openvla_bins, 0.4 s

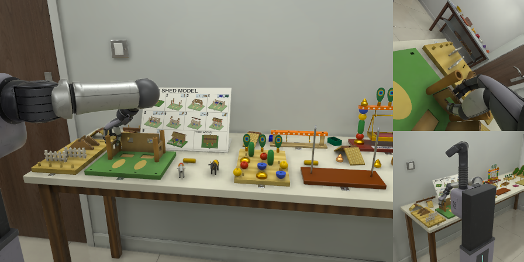R -337 50 1302, 1 94 35, -98 -6 18, 17, tips 12 24 105, 20 55 105, 5 54 105, -8 34 54. Base. Camera 1296, -3 -95 -32

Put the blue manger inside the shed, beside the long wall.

127 116 124 128 128 128 55 128 128 128 128 127 128 128 128 128 128 128 129 128 128 128
